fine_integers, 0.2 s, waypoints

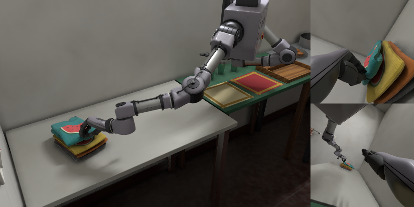R 167 -25 966, 30 70 -65, 47 49 74, 29, tips 55 104 74, 30 143 97, 5 154 102, -20 144 98, -44 122 85. L 509 775 903, 59 42 -69, -81 30 -51, 0, tips 13 -41 124, 21 -52 126, 5 -45 124, -11 -47 122, -28 -49 109. Base. Camera -250 1569 1703, 38 -76 -52, -90 -44 -2
16669,-2468,96571,8854,26473,12845,2935,5526,10387,7403,3024,14276,9743,500,15368,10219,-2007,14444,9792,-4426,12199,8535,50876,77523,90317,-15036,17844,-824,0,1270,-4065,12385,2085,-5240,12625,500,-4547,12408,-1076,-4721,12177,-2839,-4861,10924,0,0,0

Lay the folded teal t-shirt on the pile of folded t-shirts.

16668,-2468,96590,8855,26476,12845,2894,5527,10384,7405,3025,14264,9756,500,15338,10239,-2010,14375,9786,-4427,12195,8540,50504,77594,89598,-15129,17975,-751,0,2092,-7897,10101,1883,-2626,11319,500,-3599,11811,-1125,-4763,12173,-2848,-4882,10920,-5,1,0
